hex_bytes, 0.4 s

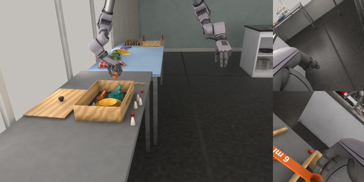R -160 431 1334, 0 100 0, 100 0 -2, 27, tips 15 26 125, 22 68 125, 5 67 126, -12 41 60, -27 39 54. L 509 362 1288, 0 100 0, -3 0 100, 96, tips 15 10 123, 26 -104 125, 5 -104 125, -11 -40 66, -27 -38 59. Base. Camera 573, -1 38 92, 100 4 0

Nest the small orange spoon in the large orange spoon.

5B26358BD8038058BCE028008008008008008008008008008008008008008008008008008008008008000008008008008008008008008008008008008008008008007F97F5807
